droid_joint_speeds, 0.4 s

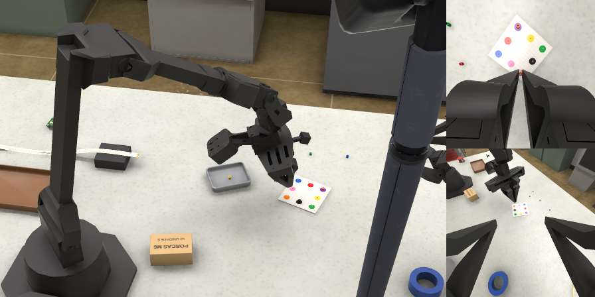R joints 60 -5 118 28 14 148, 279 -48 195, 31 75 -58, 92 -38 0, 66. L joints 45 12 113 11 42 148, 331 159 38, 6 -24 -97, -94 -33 2, 4. Camera -637 39 967, 73 18 -66, 23 -97 -1

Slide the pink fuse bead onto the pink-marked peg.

[0.00, 0.00, 0.00, 0.00, 0.00, 0.00, 0.00, -0.06, 0.02, -0.08, 0.01, 0.00, -0.07, 1.00]
